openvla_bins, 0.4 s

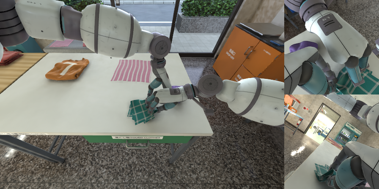R 47 75 515, -49 58 65, -87 -33 -37, 0, tips 21 47 154, 29 65 155, 5 66 155. L 49 15 565, -50 66 56, -87 -38 -31, 0, tips 19 -47 152, 31 -61 155, 6 -55 151. Base. Head 0 48. Camera 1270, 0 -67 -74

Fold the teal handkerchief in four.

132 129 130 128 126 129 1 128 128 128 128 128 128 128 128 128 131 129 130 128 127 128 0 128 128 128 128 128 128 128 128 128 128 128 128 128 128
